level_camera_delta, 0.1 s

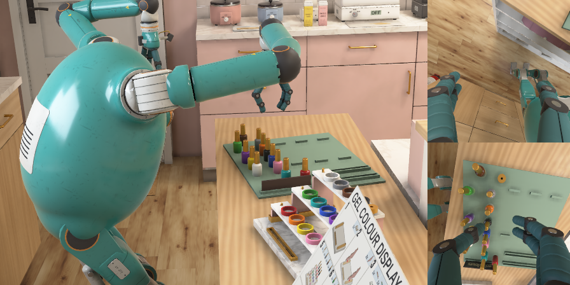R 156 587 1913, 0 100 1, 92 0 40, 47, tips 0 -32 145, 12 31 146, -12 31 147. L -229 532 2169, 0 100 0, 42 0 -91, 126, tips 0 75 145, 12 -74 147, -12 -74 147. Base. Camera 750, -1 34 94, 100 4 0

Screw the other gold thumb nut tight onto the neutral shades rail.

R483526557501488500501t500500500i500500500m500500500 L500500500500500500500 B500500500
